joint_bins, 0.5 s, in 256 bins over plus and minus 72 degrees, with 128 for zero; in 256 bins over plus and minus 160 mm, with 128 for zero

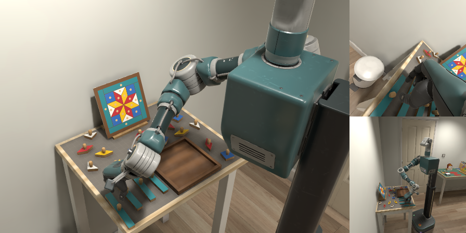R joints 65 -1 -110 97 27 -90 115, 401 167 61, 0 -1 -100, 100 -7 0, 16, tips 15 25 125, 15 68 126, 6 44 75, -10 40 67, -21 39 60. Torso joints 818. Camera -163 673 923, 46 -65 -61, -80 -60 3

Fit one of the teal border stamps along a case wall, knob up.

117 127 136 127 118 121 122 41 128 128 128 128 128 128 128 128 128 128 128 128 128 128 128 127
